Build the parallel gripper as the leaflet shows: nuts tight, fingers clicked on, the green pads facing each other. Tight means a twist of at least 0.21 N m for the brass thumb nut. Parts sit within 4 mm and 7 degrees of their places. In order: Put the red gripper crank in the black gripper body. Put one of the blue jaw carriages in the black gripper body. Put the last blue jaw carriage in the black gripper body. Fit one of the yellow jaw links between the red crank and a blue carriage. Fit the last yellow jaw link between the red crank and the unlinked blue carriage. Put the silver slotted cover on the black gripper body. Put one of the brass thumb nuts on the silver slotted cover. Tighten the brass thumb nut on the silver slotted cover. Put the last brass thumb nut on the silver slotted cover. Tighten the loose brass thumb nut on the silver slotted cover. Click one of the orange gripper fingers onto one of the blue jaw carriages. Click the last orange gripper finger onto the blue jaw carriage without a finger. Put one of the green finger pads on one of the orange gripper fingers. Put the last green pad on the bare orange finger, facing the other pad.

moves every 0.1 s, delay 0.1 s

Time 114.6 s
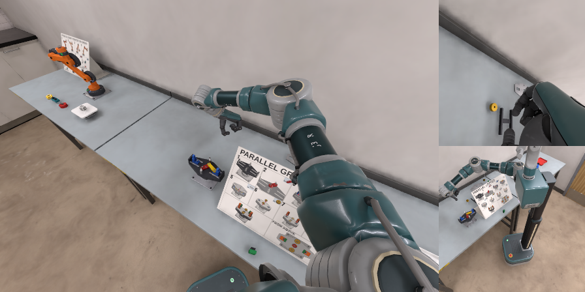C549 R516633382516593468590500545011t517528607i517565608m507544574r490540566l479539560e540559331

R528510483503522501500
R533511480504527501500
R536512478505530501500
R537513477505531500500
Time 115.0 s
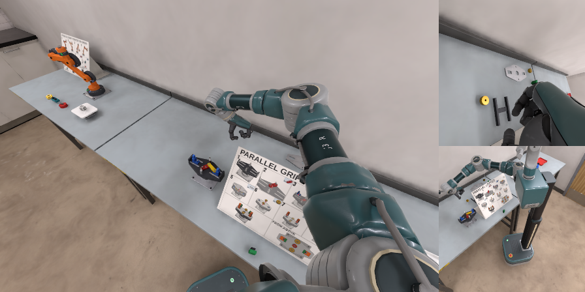C549 R525637377506595469598500519011t517528607i517565608m507544574r490540566l479539560e549561329

R537513477505531500500
R537513476505531499500
R537513477505532499500
R537513476504532498500
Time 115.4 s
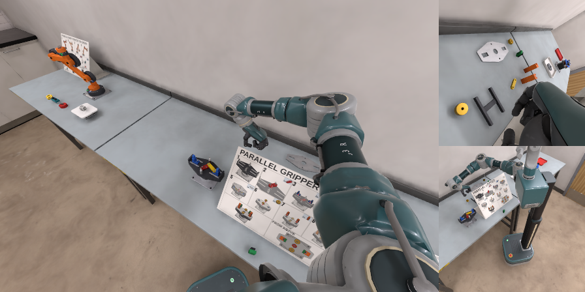C549 R541643366493597478595500470011t517528607i517565608m507544574r490540566l479539560e564564325

R537513477504531498500
R536513476504531497500
R536513477504531497500
R536513477503531497500
